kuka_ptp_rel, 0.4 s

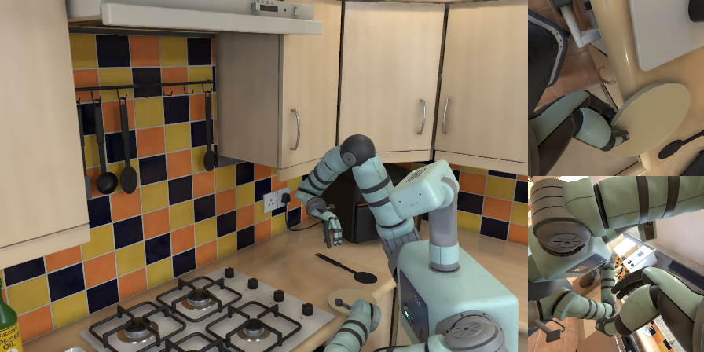R joints 163 30 136 124 -25 152 -60, 253 -264 1174, -9 52 -85, -27 81 52, 43, tips 13 11 104, 17 67 105, 4 67 105. L joints 75 -5 -87 103 -149 47 12, 144 -306 917, -29 -96 0, 0 0 100, 5, tips 13 -30 104, 17 -47 105, 3 -48 105. Torso joints 237. Camera 505 944 1707, -4 -96 -26, -100 4 0

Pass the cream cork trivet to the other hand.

R: PTP_REL {A1 -0.25, A2 -0.13, A3 0.09, A4 0.05, A5 0.21, A6 -0.09, A7 -0.07}
R: GRIP(43.3)
L: PTP_REL {A1 2.00, A2 2.29, A3 2.35, A4 3.82, A5 -1.43, A6 -0.96, A7 1.48}
L: GRIP(0.0)
